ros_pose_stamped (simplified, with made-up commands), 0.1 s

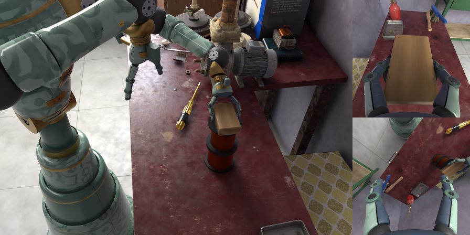R 352 62 422, 0 0 -100, 0 100 0, 83, tips 0 -49 96, 0 49 97. L 435 280 199, 59 -61 -53, -72 -70 0, 58, tips 0 35 97, 0 -34 97. Camera 718 -299 843, -43 55 -72, 79 61 -1
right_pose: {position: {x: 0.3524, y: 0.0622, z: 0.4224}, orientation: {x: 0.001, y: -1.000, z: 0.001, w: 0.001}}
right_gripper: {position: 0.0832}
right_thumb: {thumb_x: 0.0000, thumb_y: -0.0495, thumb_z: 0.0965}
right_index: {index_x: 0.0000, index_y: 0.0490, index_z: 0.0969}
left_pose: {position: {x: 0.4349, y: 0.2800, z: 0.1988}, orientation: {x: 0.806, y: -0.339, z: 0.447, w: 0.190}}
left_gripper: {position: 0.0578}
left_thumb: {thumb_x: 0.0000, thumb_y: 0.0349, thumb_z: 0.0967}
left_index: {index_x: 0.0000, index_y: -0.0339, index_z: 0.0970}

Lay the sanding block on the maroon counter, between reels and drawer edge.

right_pose: {position: {x: 0.3524, y: 0.0621, z: 0.4224}, orientation: {x: 0.001, y: -1.000, z: 0.001, w: 0.000}}
left_gripper: {position: 0.0398}
left_thumb: {thumb_x: 0.0000, thumb_y: 0.0109, thumb_z: 0.0937}
left_index: {index_x: 0.0000, index_y: 0.0071, index_z: 0.0830}
